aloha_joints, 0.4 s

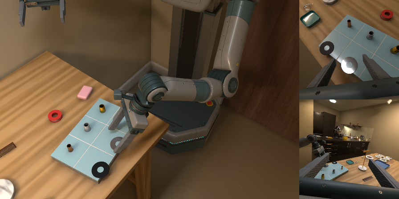R joints 121 8 138 124 -70 -115 11, 593 -327 1121, 74 67 -7, 67 -74 3, 128. L joints 44 12 -29 88 -142 89 -10, 751 71 866, 38 -36 -85, -69 -72 0, 87. Torso joints 713. Camera 1127 426 1669, -56 -32 -76, -50 87 0
[0.761, 0.208, -0.501, 1.534, -2.478, 1.555, -0.170, 0.68, 2.120, 0.145, 2.402, 2.159, -1.220, -2.004, 0.200, 1.00, 0.713]

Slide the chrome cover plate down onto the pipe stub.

[0.758, 0.211, -0.501, 1.533, -2.476, 1.553, -0.173, 0.65, 2.120, 0.145, 2.402, 2.159, -1.220, -2.004, 0.200, 1.00, 0.713]
